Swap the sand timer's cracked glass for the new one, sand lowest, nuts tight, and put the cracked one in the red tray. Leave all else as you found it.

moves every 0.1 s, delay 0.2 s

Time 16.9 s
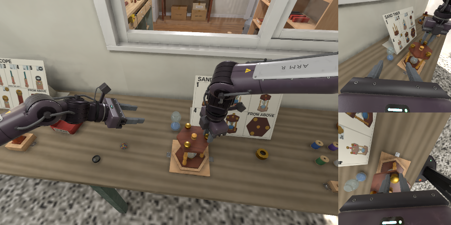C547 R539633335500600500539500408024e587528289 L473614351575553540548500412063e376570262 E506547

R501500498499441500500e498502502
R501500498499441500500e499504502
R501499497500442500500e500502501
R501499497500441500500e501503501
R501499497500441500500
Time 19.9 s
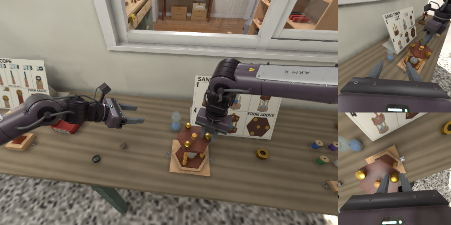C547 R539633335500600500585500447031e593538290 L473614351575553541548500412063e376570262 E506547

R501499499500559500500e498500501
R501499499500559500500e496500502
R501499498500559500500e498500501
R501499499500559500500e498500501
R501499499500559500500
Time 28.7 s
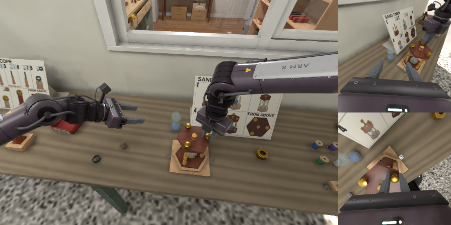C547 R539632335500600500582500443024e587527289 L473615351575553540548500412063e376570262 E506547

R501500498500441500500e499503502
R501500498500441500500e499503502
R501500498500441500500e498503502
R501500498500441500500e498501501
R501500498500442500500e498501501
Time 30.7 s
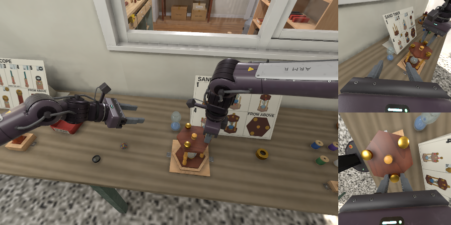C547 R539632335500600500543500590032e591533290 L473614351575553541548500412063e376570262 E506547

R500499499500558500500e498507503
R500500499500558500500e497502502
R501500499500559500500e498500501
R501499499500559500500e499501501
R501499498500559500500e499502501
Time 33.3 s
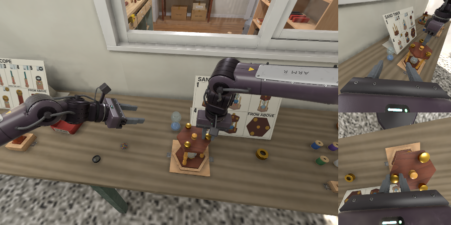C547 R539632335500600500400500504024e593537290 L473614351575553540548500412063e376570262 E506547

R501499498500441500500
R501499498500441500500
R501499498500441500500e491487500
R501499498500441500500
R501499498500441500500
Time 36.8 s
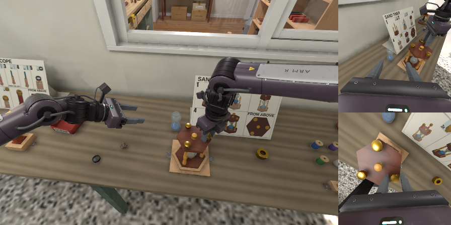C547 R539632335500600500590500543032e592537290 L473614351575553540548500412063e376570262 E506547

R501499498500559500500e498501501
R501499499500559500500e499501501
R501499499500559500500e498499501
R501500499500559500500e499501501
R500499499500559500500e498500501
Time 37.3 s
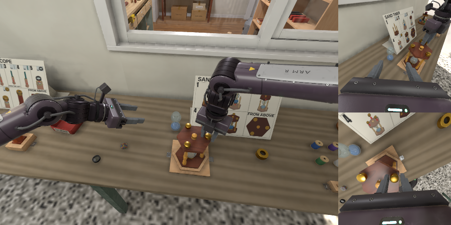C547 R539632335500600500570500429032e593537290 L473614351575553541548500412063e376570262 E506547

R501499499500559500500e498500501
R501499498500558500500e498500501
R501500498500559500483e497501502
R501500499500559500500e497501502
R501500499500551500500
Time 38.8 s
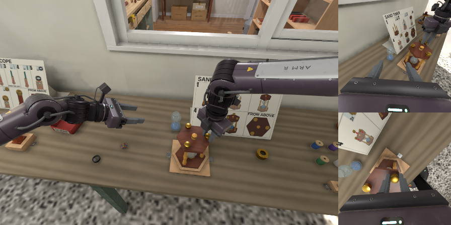C547 R539632335500600500567500426024e590531289 L473614351575553540548500412063e376570262 E506547

R501499497500441500500e497500501
R501499497500441500500e499501501
R501499498500441500500e497500502
R501499498500441500500e498502502
R501499498500441500500
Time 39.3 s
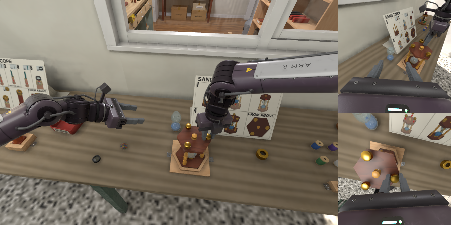C547 R539632335500600500596500528024e588527289 L473614351575553540548500412063e376570262 E506547

R501500498500441500500e498501501
R502499498500441500500e499503502
R502499498500442500500e498500501
R502499498500442500500e497501502
R502499498500441499500e496500502
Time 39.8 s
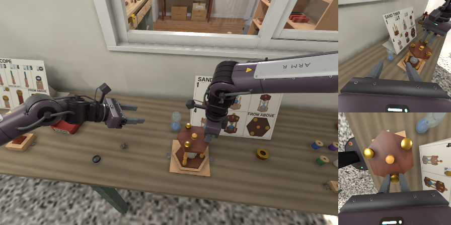C547 R539632335500600500516500599024e588527289 L473615351575553541548500412063e376570262 E506547

R501499499500441500500
R501499498500445500500
R501498498500466500500
R501497499
R502497499500498500500
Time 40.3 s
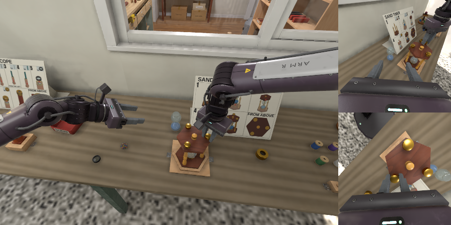C547 R539632335500600500422500563024e586524288 L473615351575553540548500412063e376570262 E506547

hold
hold
hold
R502488498500502500500
R504478496500506500500
R511481489500522500500
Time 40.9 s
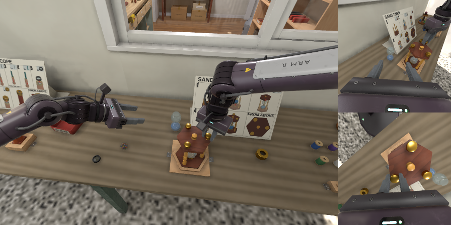C547 R539631335500600500420500560024e585522288 L473615351575553540548500412063e376570262 E506547

R518490481500538500500
R522498479500547500500
R522505480500550500500e524511490
R518513482500550500500e520514493
R515518484500550500500e517518496
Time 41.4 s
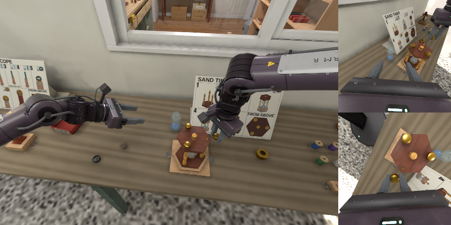C547 R547625328500600500469500595024e598523281 L473615351575553540548500412063e376570263 E506547

R513521486500550500500e516520497
R512523487500550500500e514521498
R512526488500551500500e512523499
R512528489500551500500e511523499
R510529490500550500500e510523499
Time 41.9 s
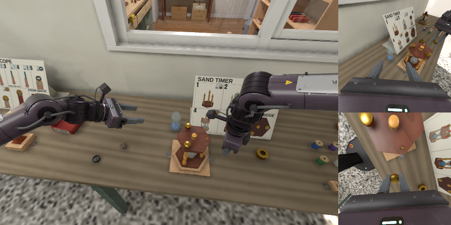C547 R554635321500600500552500586024e605531279 L473614351575553540548500412063e376570262 E506547

R509529490500550500500e508523499
R509529490501550500500e509523497
R509529490501551500500e506524498
R510530490500551500500e505523498
R510531491500547500500
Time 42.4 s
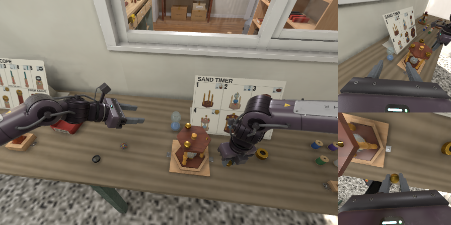C547 R559651316500600500600500506024e611544277 L473614351574553540548500412063e376570262 E506547

R507535493500534500500
R503538496500519500500
R501530498501508500500
R500518499501503500514
R500507499
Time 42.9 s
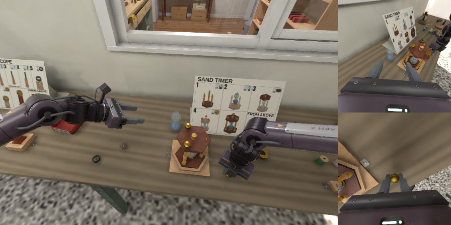C547 R563672312500600499578500438024e612559277 L473615351574553541548500412063e376570262 E506547

hold
hold
hold
hold
hold
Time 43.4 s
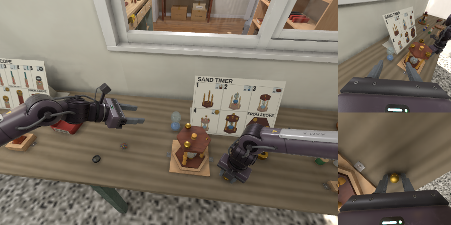C547 R563675312500600500577500437038e611560278 L473615351574553540548500412063e376570262 E506547

hold
R500500499
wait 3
R500485499
R499469500500502500500
R494457502500512500500e504480497 Le501502502
R488452502500524500500e500480500 Le501502502
R481451505499538500500e496485504
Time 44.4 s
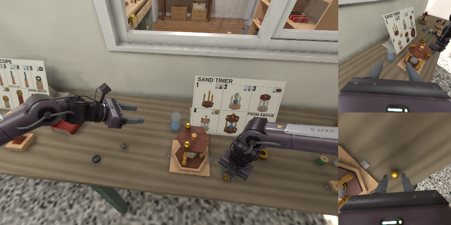C547 R562667312500600500575500434038e613557276 L473615351575553540548500412063e376570262 E506547

R476453507499549500500e491488509
R473455508499553500500e485485514
R471456508500554500500e479470516
R470460508500554500500e473460516
R469463508499554500500e471462514
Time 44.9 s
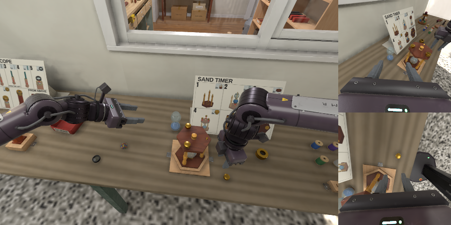C547 R549638317500600500493500400038e608544280 L473615352575553541548500412063e376570262 E506547

R466468510499554501500e468474515
R462475512500554501500e466481516
R458484513500553500500e462491519
R457492513500550500500e458495519
R467502509500537501500e467500514
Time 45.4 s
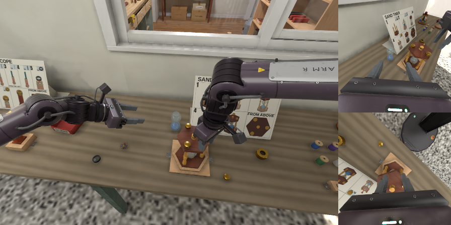C547 R531623323500600500416500446038e595530287 L473615351574553541548500412063e376570263 E506547

R481508504500522501500
R494508501500510501500
R500503500500504500500
R501500499
hold
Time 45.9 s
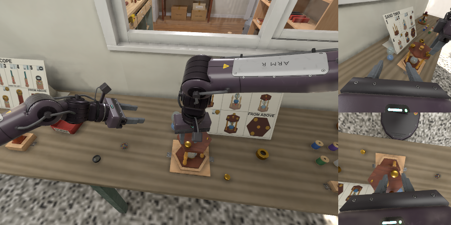C547 R519625327500600500400500492038e581530293 L473614351575553540548500412063e376570262 E506547

hold
hold
hold
hold
hold
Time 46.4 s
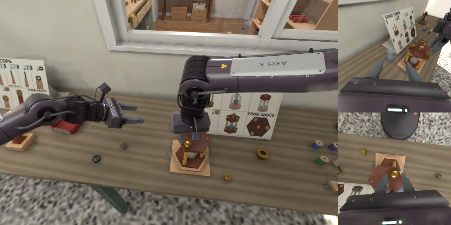C547 R518625327500600500400500492038e580531294 L473614351575553541548500412063e376570262 E506547

hold
R501500498
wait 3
R501507499500498501500
R501515499501497501500
R501518498501496500500
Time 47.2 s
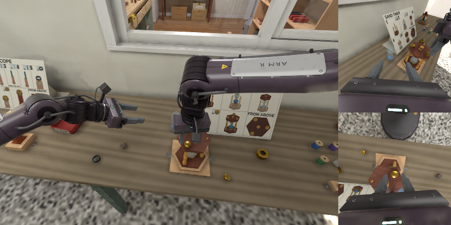C547 R518625326500600500400500492038e580531294 L473614351575553541548500412063e376570262 E506547

R501515498500496500500
R501509499
R501502499
hold
R501499499500500500477
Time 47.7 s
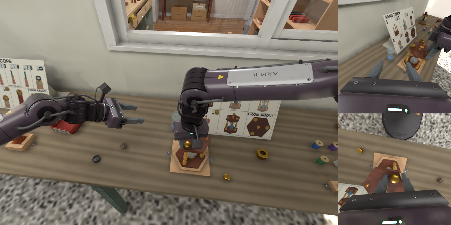C547 R519633326499600500401499487038e580535295 L473614351575553540548500412063e376570262 E506547

hold
hold
hold
hold
hold
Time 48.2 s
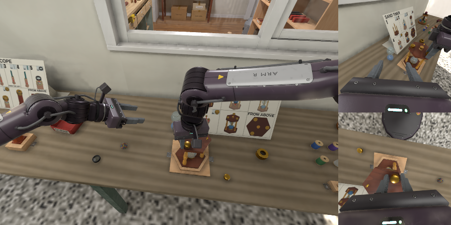C547 R519633326500600499401499487025e580535295 L473614351575553540548500412063e376570262 E506547

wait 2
R501499498501475500500e494493500
R501499498501450500500
R501499498501442500500e490485498
R500499499500442500500
R500499499500441500500e488484497
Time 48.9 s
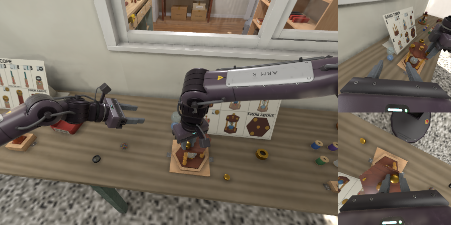C547 R519633326500600500419500442024e578530294 L473615351575553541548500412063e376570262 E506547

R500499498501441500500
R500499498501441500500
R500499499500442500500e487485496
R501499499500441500500
R501499498501441500500
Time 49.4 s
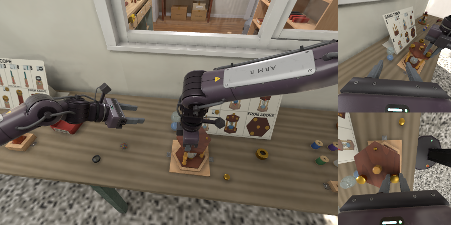C547 R518633326500600500506500400024e574524293 L473614351575553540548500412063e376570262 E506547

R501499498501442500500e494495499
R501499498501441500500e499501501
R501499498500441501500e501503501
R501499499500442501500e500502501
R501499498500442501500e499501501
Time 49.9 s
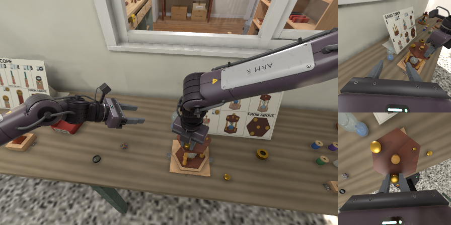C547 R519633326500600500592500462024e570518291 L473615351575553541548500412063e376570262 E506547

R501499498500441501500e500502501
R501499498500441501500e500502501
R501499498500441501500e499501501
R501499498500441501500e500502501
R501499498500442500500e501503501
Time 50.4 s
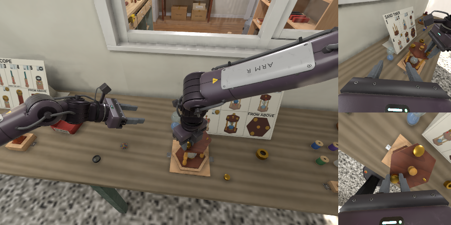C547 R519633326500600500575500566024e570518291 L473615351575553540548500412063e376570262 E506547

R501499498500442500500e499502501
R501499498500441500500e499501501
R501499498500441500500e499501501
R501499499500441500510e496499500
R501499499500441500508
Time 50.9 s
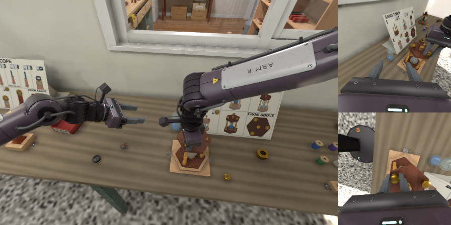C547 R519633326500600500462500593024e570518291 L473614351575553540548500412063e376570262 E506547

R501499499500449500500
R501499499500491500500
R501499499500535501500
R502500499500555501500
R502500499500559500500
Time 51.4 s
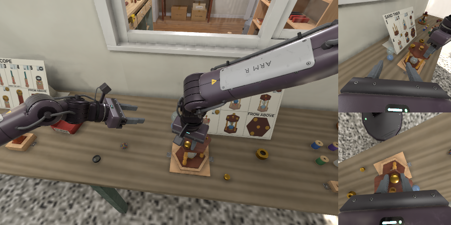C547 R519633327500600500412500548032e567515290 L473614351575553541548500412063e376570263 E506547

R501500499500559500500
R500499499500559500500
R500499498500559500500e507514505
R500499498500558500500
R501499499500558500500
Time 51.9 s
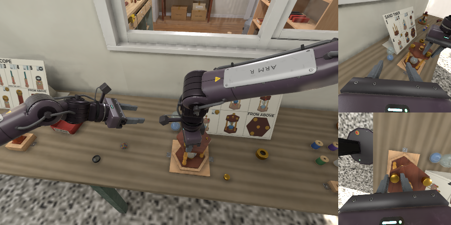C547 R519633326500600500502500600032e575524293 L473614351574553541548500412063e376570262 E506547

R501500499500559501500
R501500499500559500500
R501500499500559500500e503514503
R501499498500558500500
R501499498500558500500
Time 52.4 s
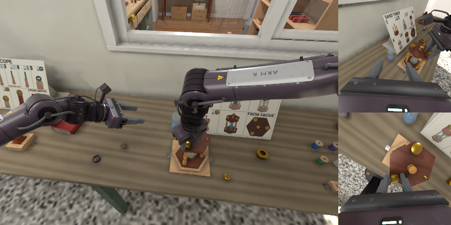C547 R519633326500600500591500542032e579533295 L473615351574553540548500412063e376570262 E506547

R501499499500559500500e498505502
R501500499500559500500e498501501
R500499499500559500500e496498501
R501500499500559500500e499502501
R501499499500558500500e497500501
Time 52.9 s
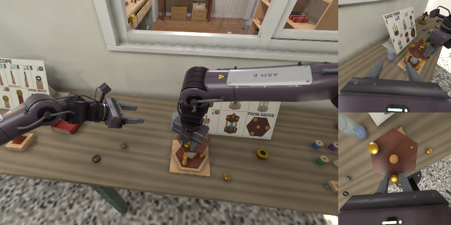C547 R519633326500600500570500428032e581537295 L473614351575553541548500412063e376570262 E506547

R501500498500559500500e499502501
R501499499500559500500e499498500
R501499499500559501500e499499500
R501499499500559501500e498499500
R501500498499559500483
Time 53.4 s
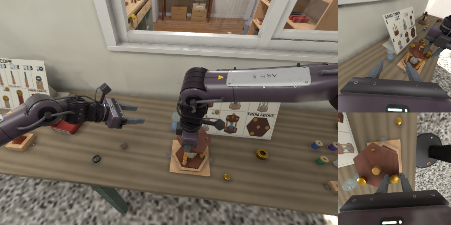C547 R519633326500600500466500406032e581537295 L473615351575553540548500412063e376570262 E506547

R501499498499558500500e498502501
R501499499500554500500
R501499499500534500500e499503501
R501500498500512500500
hold
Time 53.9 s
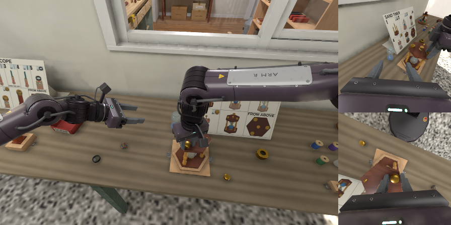C547 R518632326500600500403500476032e581538295 L473614351575553540548500412063e376570262 E506547

hold
hold
hold
R501500499500475500500
R501499499500450500500e495488499
R501499499501442500500
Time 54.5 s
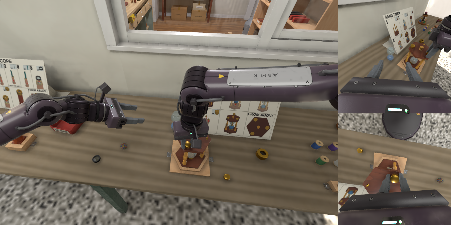C547 R518633326500600500402500482024e581538295 L473614351575553540548500412063e376570262 E506547

R501500499501442500500e493486498
R501500499500441500500
R501500498500441500500e490485498
R500500498500441500500
R500500498500441500500
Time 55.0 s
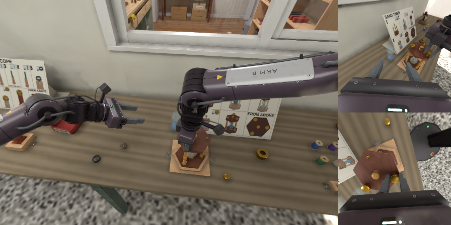C547 R519633327500600500472500404024e578531294 L473614351575553541548500412063e376570263 E506547

R501500498501441500500e488485496
R501500498501441500500
R500500498500442500500
R501500498500441500500e486486496
R501500498500441500500e491491497
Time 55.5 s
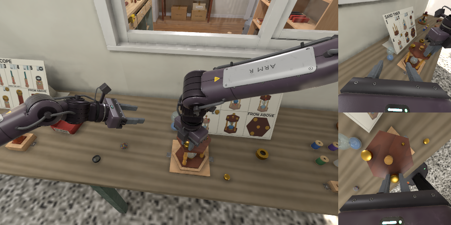C547 R519633327500600500574500433024e573522292 L473615351575553540548500412063e376570262 E506547

R501500498501441500500e497499500
R501500498500441501500e499501501
R501500498500442501500e499501501
R501500498500442501500e501503501
R501500498500441501500e500502501
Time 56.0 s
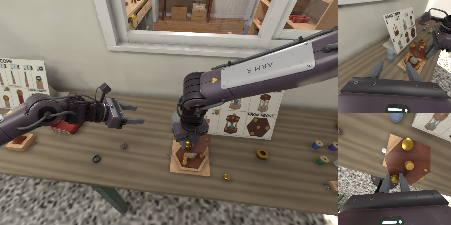C547 R519633327500600500593500538024e569518291 L473615351575553541548500412063e376570262 E506547

R501500498500441500500e499501501
R502500498500441500500e501503502
R502500498500441500500e501502501
R502500498500441500500e498500500
R502500498500442500500e499501501
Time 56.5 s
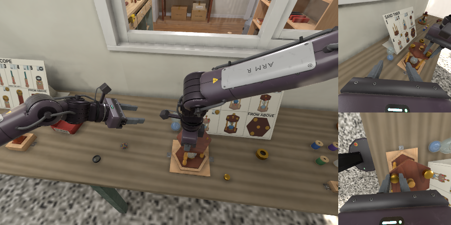C547 R519633326500600500506500600024e570518291 L473615351575553541548500412063e376570262 E506547

R501500498500442500510
R501500499500441500508
R501500499500449500500
R501500499500491500500
R501499499501535500500
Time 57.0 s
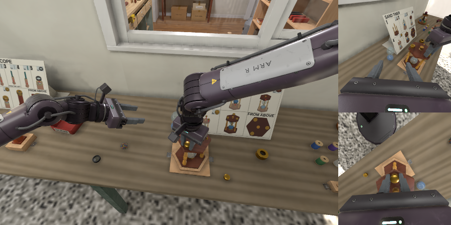C547 R518633326500600500414500550028e567515290 L473615351575553541548500412063e376570262 E506547

R501499499501555500500e521524510
R501499499500559501500
R502499499500559501500
R501499499500559500500
R500500499500559500500
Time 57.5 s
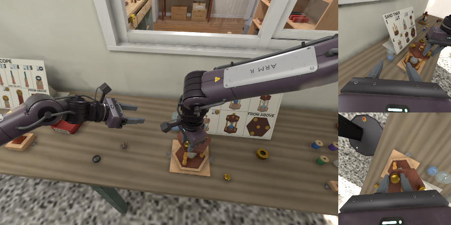C547 R518633326499600500469500595032e573522292 L473614351574553540548500412063e376570262 E506547

R500500498500558500500
R501499499499558500500
R501499499500559500500e504515504
R501500499500559500500e502508502
R501500498500558500500
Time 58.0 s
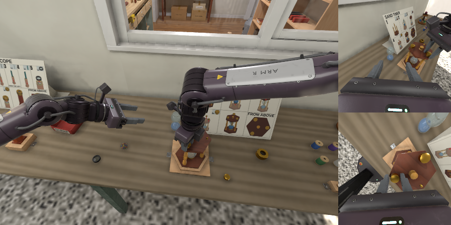C547 R519632327500600500572501570032e578531294 L473614351575553540548500412063e376570262 E506547

R501499498500559500500
R501499499500559500500e502513503
R501500499500558500500e499506502
R501500499500558500500e496499501
R501499498500559500500e497501501
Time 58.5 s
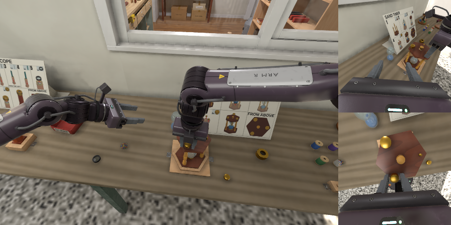C547 R519633326500600500594500466032e581537295 L473614351575553541548500412063e376570262 E506547

R500499499500559500500e499498500
R501500499500559500500e498501501
R501499499500559500500e497500501
R501499499500559501500e500501500
R501499499500559501500e499500500
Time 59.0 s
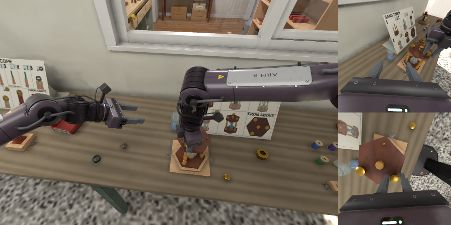C547 R518633326500600500510500401032e581537295 L473615351575553541548500412063e376570262 E506547

R501500498499558500500e499503501
R501499498499558500483e497500501
R501499499500559500500
R501499499500555500500e501509502
R501500498500534500500
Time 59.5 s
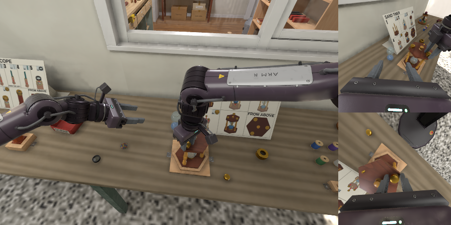C547 R518632326500600500409500458032e581538295 L473614351575553541548500412063e376570262 E506547

hold
R501500499500502500500
hold
hold
hold
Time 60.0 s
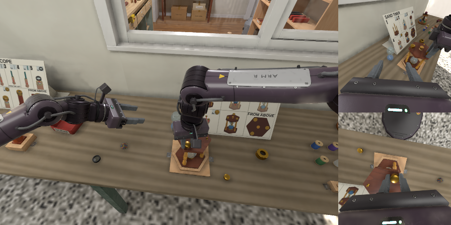C547 R518633326500600500401500487024e582539296 L473615351575553541548500412063e376570262 E506547

R501500498500475500500
R501500498500450500500
R501500498500442500500e493487499
R501500498500441500500
R501500498500441500500e492485498
